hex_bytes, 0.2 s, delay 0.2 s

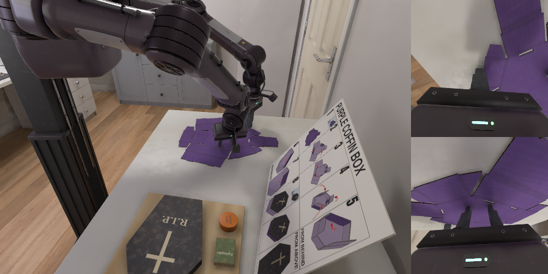R 68 502 752, -9 84 53, -99 0 -16, 38. L 178 508 892, 0 100 0, -64 0 -77, 0. Base. Camera 1320, -1 54 84, 100 2 0

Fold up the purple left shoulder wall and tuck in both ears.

800800800800800800A75804825780800800800FF8800800800
